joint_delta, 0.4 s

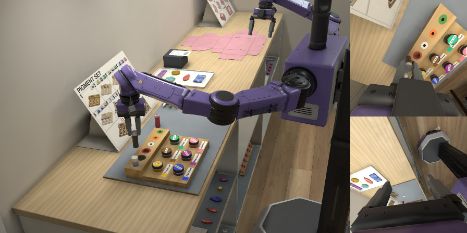R joints 138 89 69 105 70 134 69, 401 -393 236, 2 39 -92, -100 6 0, 94. L joints 99 62 92 61 -47 -126 -18, 556 525 144, 0 0 -100, -88 -48 0, 22. Torso joints 668. Base. Camera -207 1497 885, 45 -75 -49, -87 -49 -6

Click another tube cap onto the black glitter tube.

R500500500500500499500500 L504573489562505502487491 B500500500
